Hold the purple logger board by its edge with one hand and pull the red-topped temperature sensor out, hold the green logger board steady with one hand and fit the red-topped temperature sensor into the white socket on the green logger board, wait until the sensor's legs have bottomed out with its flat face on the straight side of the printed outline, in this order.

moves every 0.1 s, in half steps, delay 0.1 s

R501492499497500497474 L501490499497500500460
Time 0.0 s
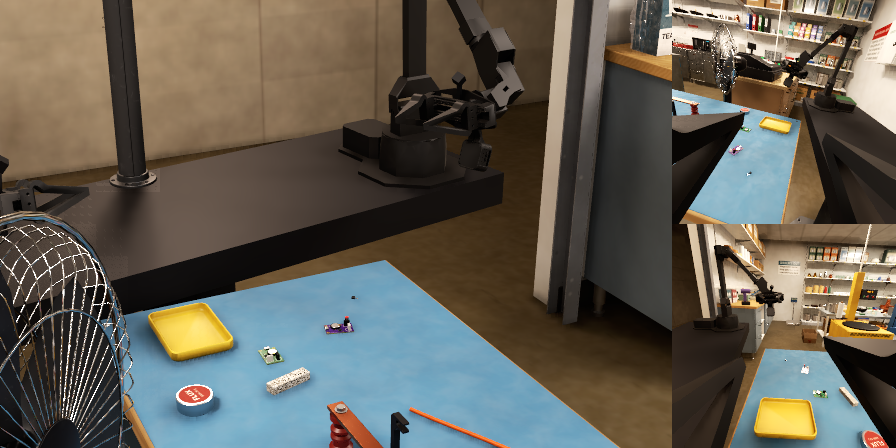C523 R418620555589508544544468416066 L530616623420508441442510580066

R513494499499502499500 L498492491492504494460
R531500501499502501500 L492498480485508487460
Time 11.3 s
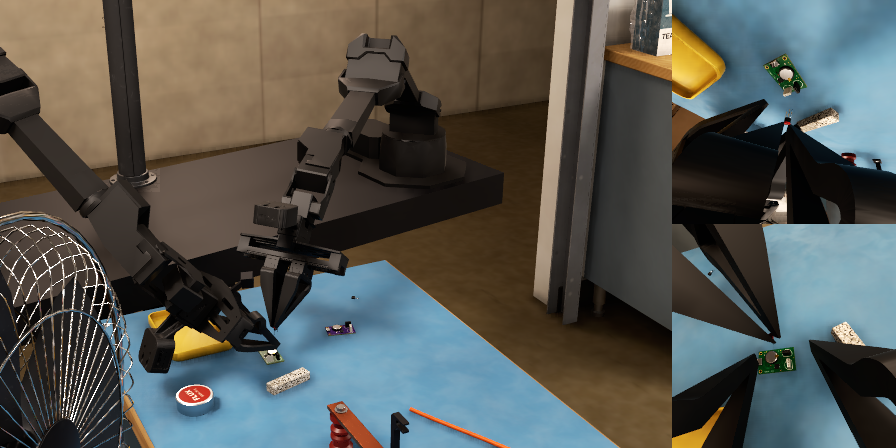C523 R476668545562572530548495413044 L478662545473577443591502459003

R515488502497498494500 L492478488488500505500
R515494502 L488466484483500508500
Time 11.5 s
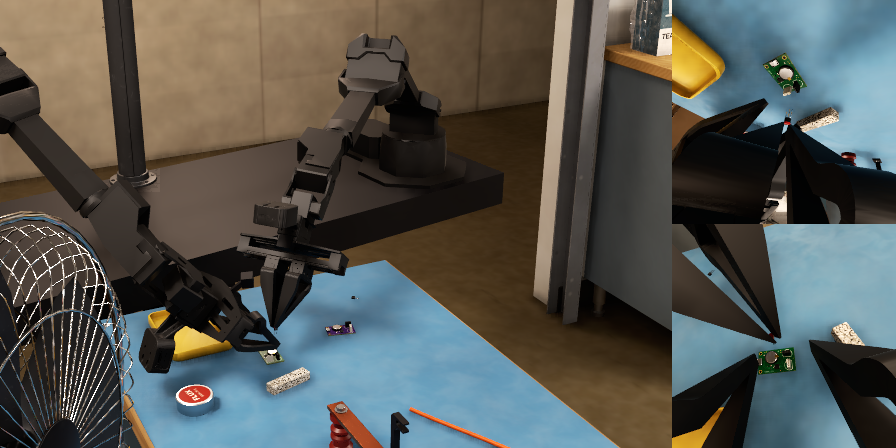C523 R476668545563572530548495413044 L478661544472576442591501459003

R515500505 L484456482477502510500
R517502504 L482450481474502510500
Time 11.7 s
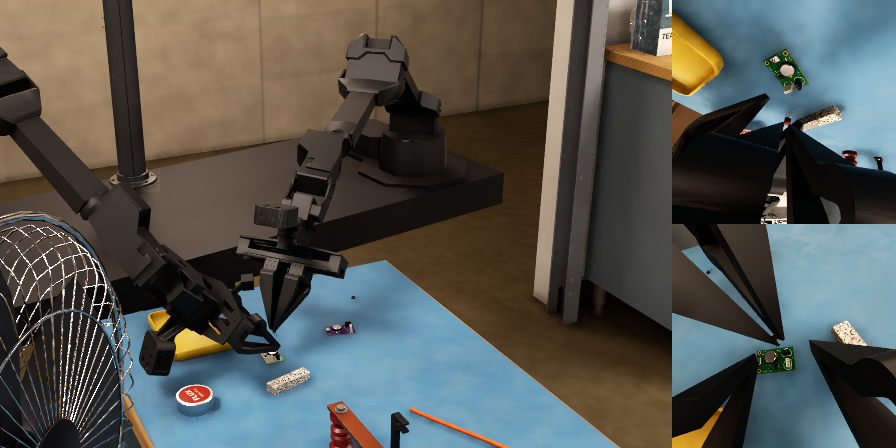C523 R476670545562572530548495413044 L477662543471574439591502459003

R518504505497498497500 L484452482471500510500
R517504504 L486470485476500509500
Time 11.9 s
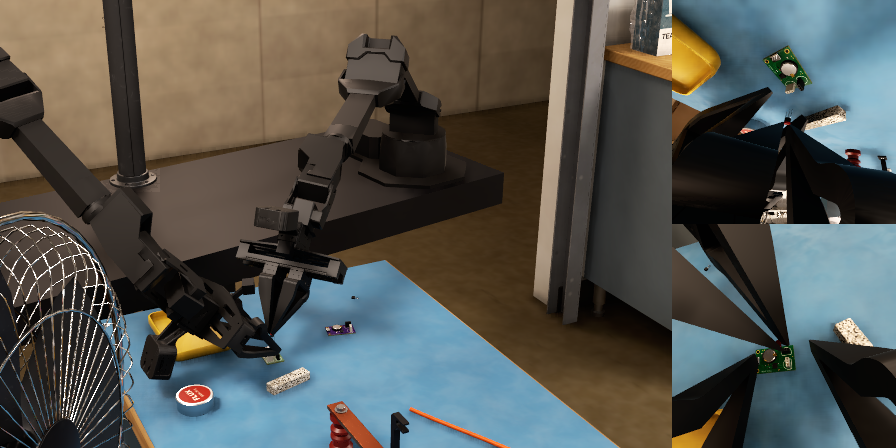C523 R476672545562572530549495413044 L477664542470571436591502459003

R517504504 L486486491
R513504505 L486486494
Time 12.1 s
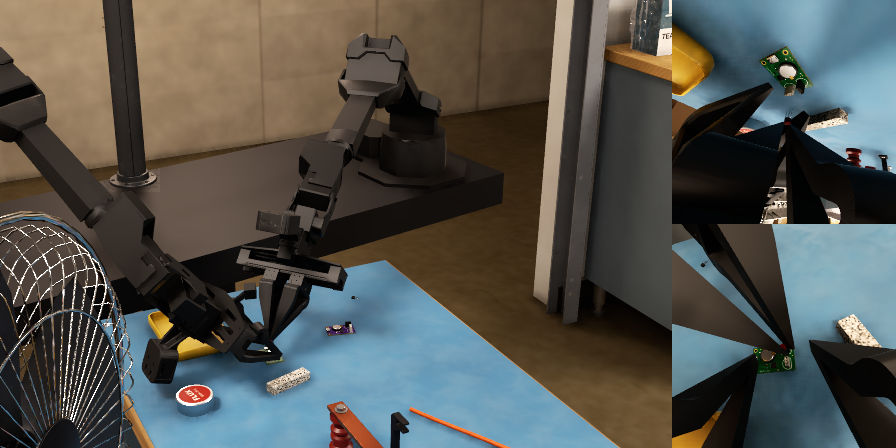C523 R477673546561573530549495413044 L477665542469567433591501459003

R511504506497498497500 L487484495
R510500505 L487484498
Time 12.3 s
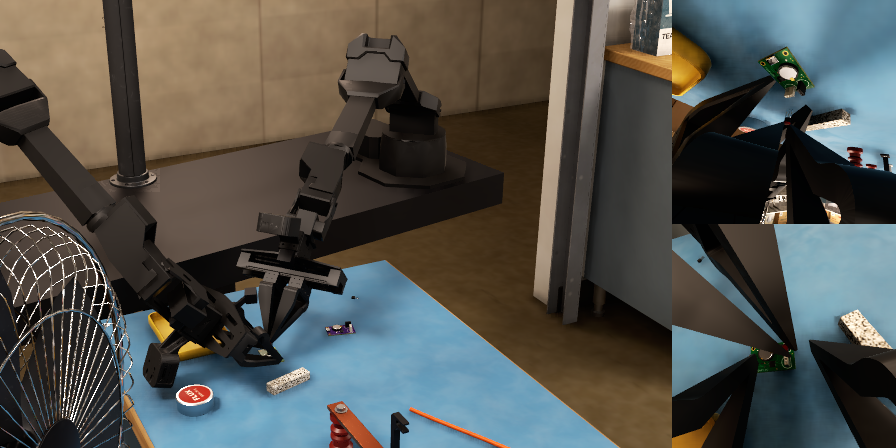C523 R477675546562573530549495413044 L476665541468566432591501459003

hold
hold
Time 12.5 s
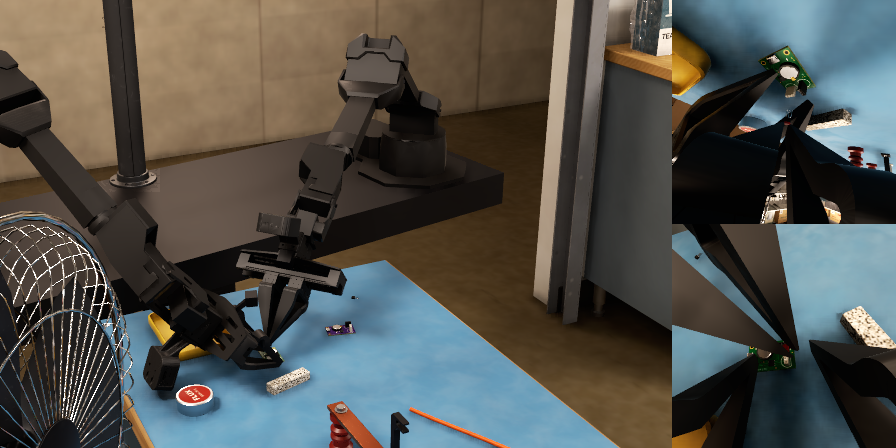C523 R477676546561573530549495413044 L476665541468565431591501459003

hold
R508492503 L489478500
R507496505
R504498504 L490476501
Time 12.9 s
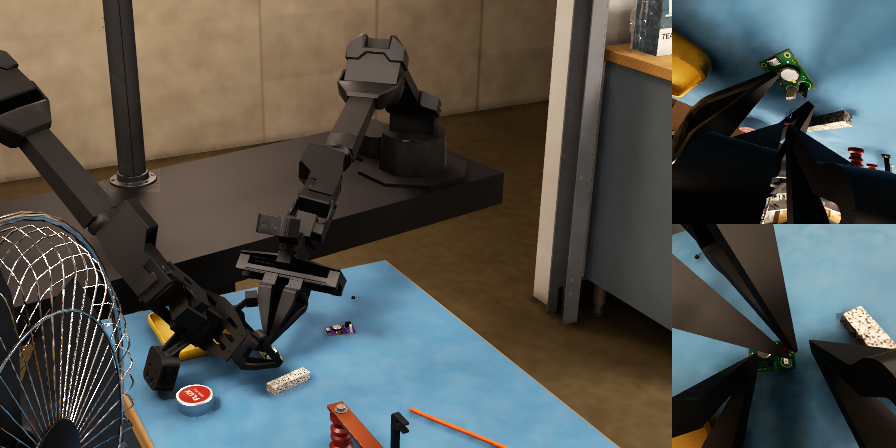C523 R477676546561573530549495413044 L476666542468566431591501459003

R501502504 L490474501
hold
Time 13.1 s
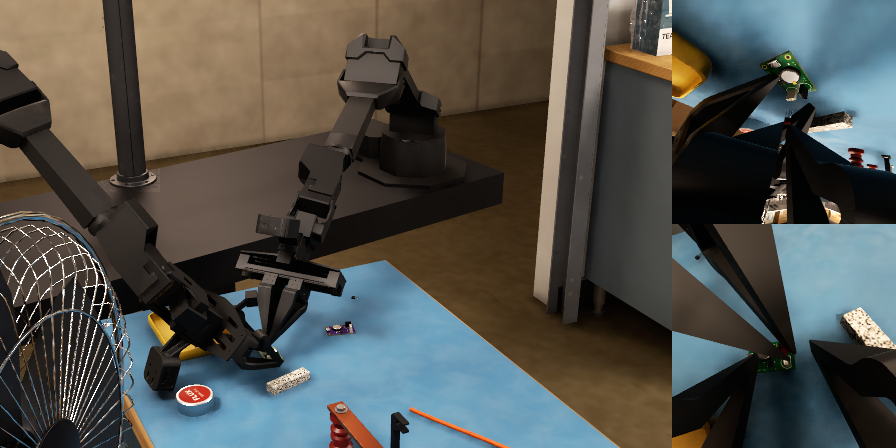C523 R477676546562573530549494413044 L476666542468566432591501459003

hold
hold
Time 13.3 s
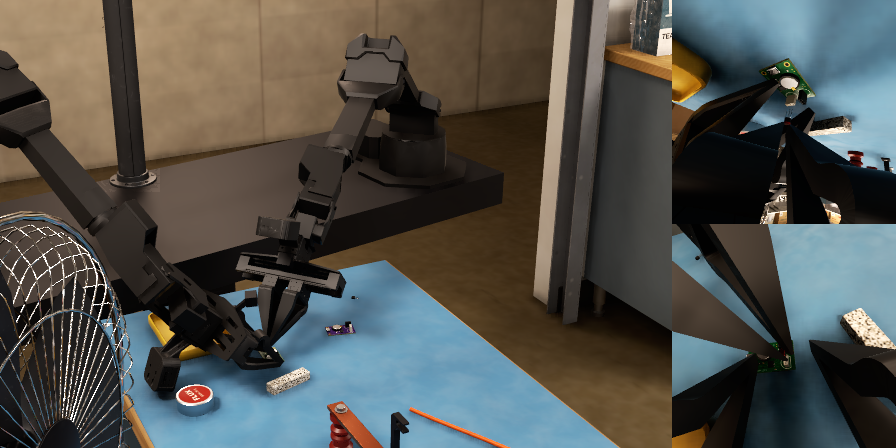C523 R477676546562572530549494413044 L476667542469566432591501459003

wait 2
L489468497
L490472498
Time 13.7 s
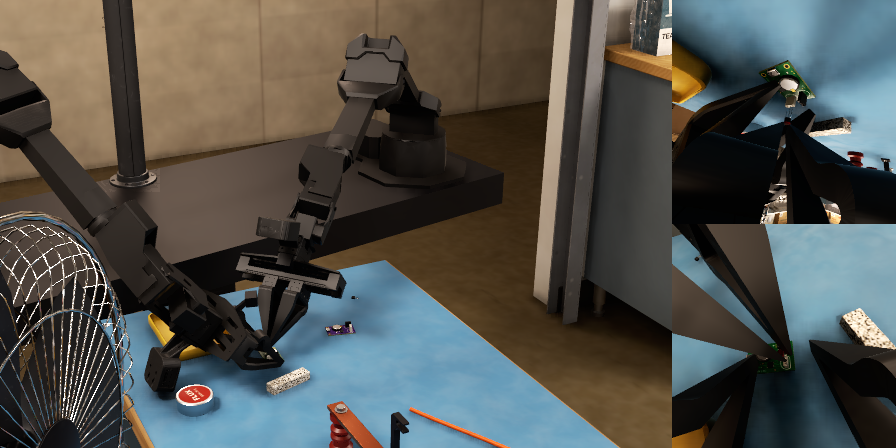C523 R477676546562572530549494413044 L476667542469566432591501459003

L489476500
L489476500
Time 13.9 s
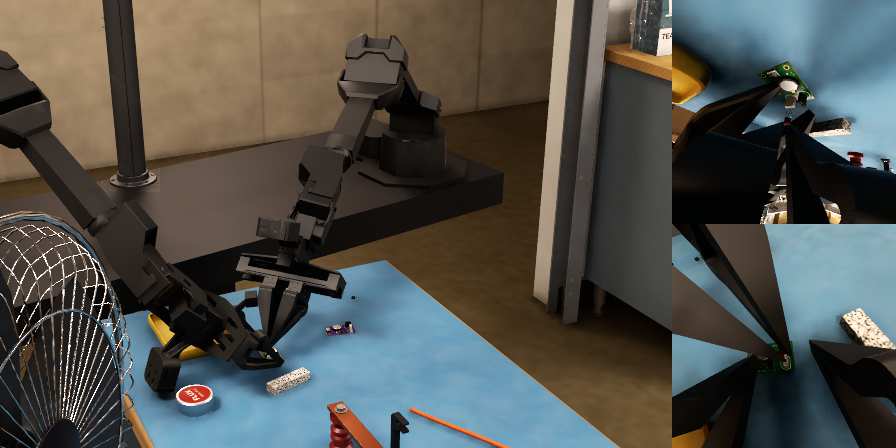C523 R477676546562572530549494413044 L476668543469566432591501459003

L489476497
L490478498
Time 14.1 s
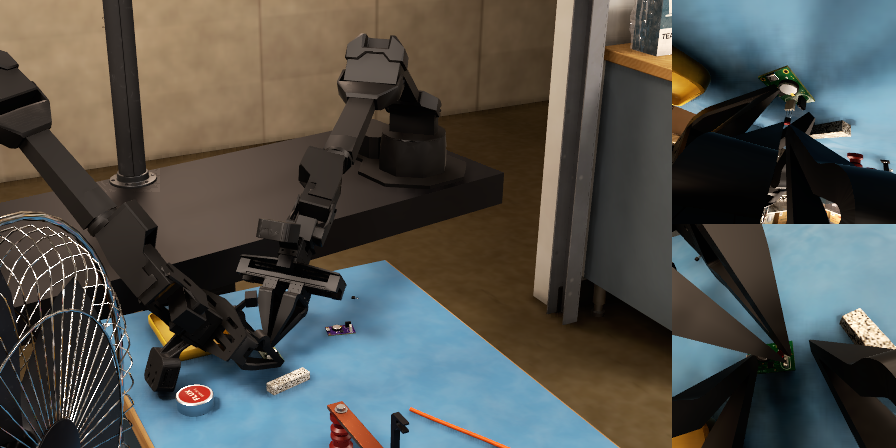C523 R477676546562572530549494413044 L476668543468566432591501459003

hold
hold
hold
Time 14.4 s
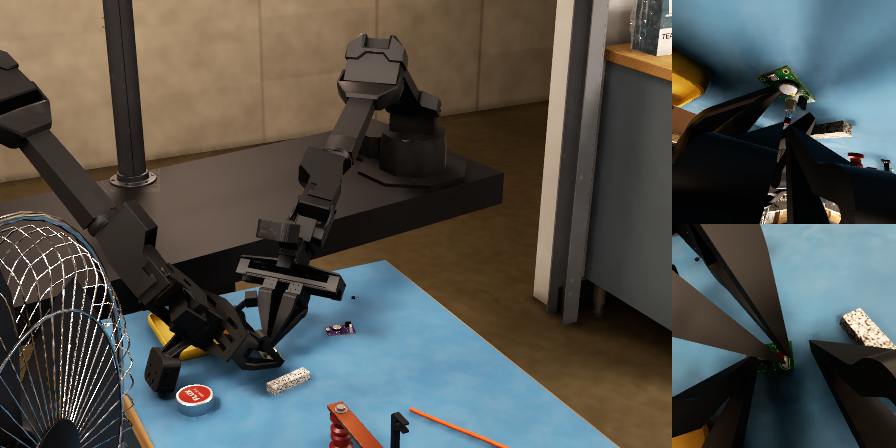C523 R477676546562572530549494413044 L476668543468566431591501459003

L492482500
L493488501
L494492503
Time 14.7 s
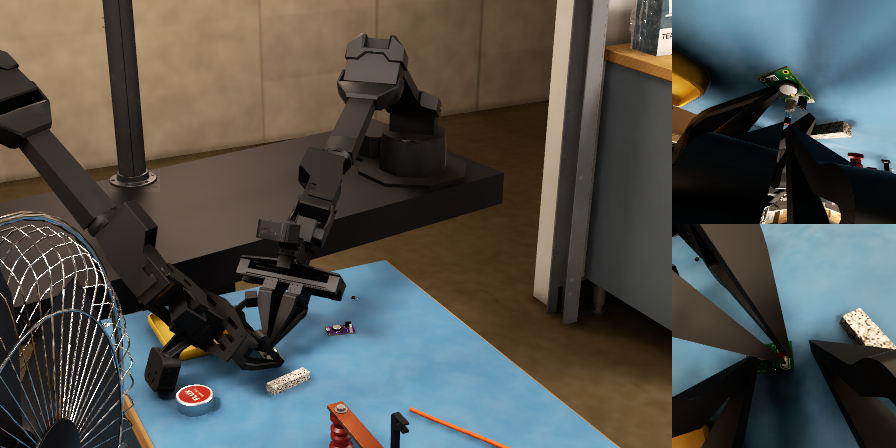C523 R477676546562572530549494413044 L476668543468565431591501459003

L493496504
L494500505
